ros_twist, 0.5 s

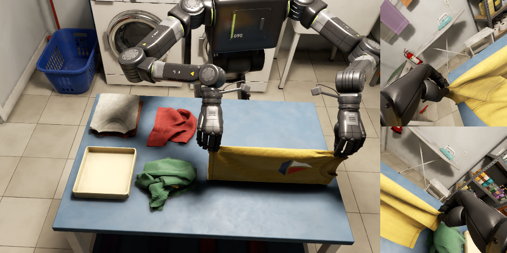R 567 -239 179, 17 -3 -98, 96 -20 17, 0, tips 17 39 125, 22 52 126, 3 48 125, -12 47 121, -28 49 110. L 648 141 179, 17 -3 -99, -96 21 -17, 0, tips 15 -37 125, 21 -51 126, 5 -51 125, -13 -47 122, -28 -49 109. Base. Camera 1259 -447 1034, -67 13 -73, 17 99 2

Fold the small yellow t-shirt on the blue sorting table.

right_twist: {linear: {x: -0.028, y: 0.006, z: -0.012}, angular: {x: 0.00, y: 0.00, z: 0.00}}
right_gripper: {position: 0.000}
right_thumb: {thumb_x: 0.000, thumb_y: 0.000, thumb_z: 0.000}
right_index: {index_x: 0.000, index_y: 0.000, index_z: 0.000}
right_middle: {middle_x: 0.000, middle_y: 0.000, middle_z: 0.000}
right_ring: {ring_x: 0.000, ring_y: 0.000, ring_z: 0.000}
right_little: {little_x: 0.000, little_y: 0.000, little_z: 0.000}
left_twist: {linear: {x: -0.027, y: 0.006, z: -0.012}, angular: {x: 0.00, y: 0.00, z: 0.00}}
left_gripper: {position: 0.000}
left_thumb: {thumb_x: 0.000, thumb_y: 0.000, thumb_z: 0.000}
left_index: {index_x: 0.000, index_y: 0.000, index_z: 0.000}
left_middle: {middle_x: 0.000, middle_y: 0.000, middle_z: 0.000}
left_ring: {ring_x: 0.000, ring_y: 0.000, ring_z: 0.000}
left_little: {little_x: 0.000, little_y: 0.000, little_z: 0.000}
cmd_vel: {linear: {x: 0.000, y: 0.000}, angular: {z: 0.000}}
